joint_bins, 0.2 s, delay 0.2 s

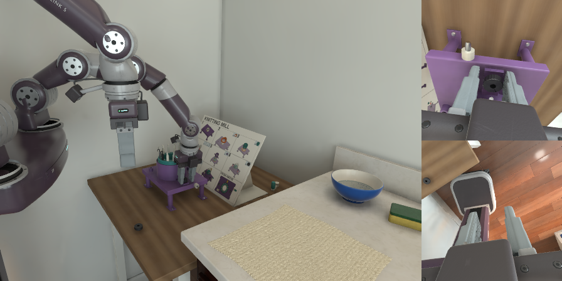R joints 10 -13 30 113 0 51 -10, 329 -234 377, 0 0 -100, 1 -100 0, 36. L joints -6 57 24 63 -14 42 -56, 525 175 107, -7 17 -98, -96 -30 2, 35. Torso joints 805. Base. Camera 345 -807 599, 26 91 -32, 96 -27 1

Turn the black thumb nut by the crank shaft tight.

131 128 128 128 129 128 125 99 121 121 133 136 126 124 137 91 128 128 128 128
